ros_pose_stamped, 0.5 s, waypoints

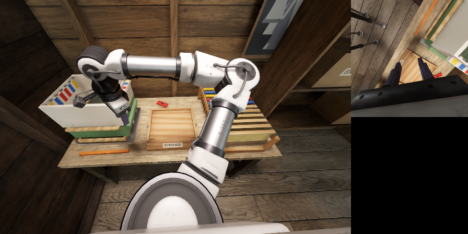R 562 192 375, 6 7 -100, 71 70 9, 44. Base. Camera 248 -4 731, 65 -4 -76, -5 -100 0
pose: {position: {x: 0.5622, y: 0.1924, z: 0.3746}, orientation: {x: 0.383, y: 0.923, z: 0.044, w: 0.013}}
gripper: {position: 0.0438}
base: {forward: 0.0000, left: 0.0000, turn_left: 0.000}

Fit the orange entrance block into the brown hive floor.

pose: {position: {x: 0.5779, y: 0.3763, z: 0.2803}, orientation: {x: 0.579, y: 0.812, z: 0.065, w: 0.040}}
gripper: {position: 0.0288}
base: {forward: 0.0000, left: -0.0001, turn_left: 0.000}
